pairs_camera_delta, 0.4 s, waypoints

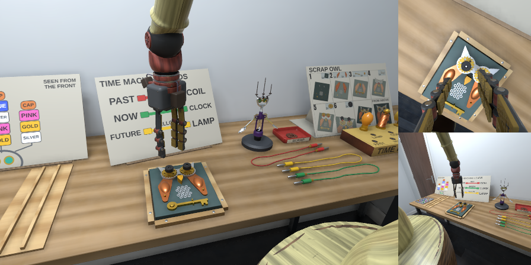R -81 37 665, -1 89 46, 63 -35 69, 50. Base. Camera 463, 1 -89 -45

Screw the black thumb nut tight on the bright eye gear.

position x=+23 y=-24 z=-56 rotation rx=-0.4 ry=+0.1 rz=-0.2 | base forward=+0 left=+0 turn_left=+0.0
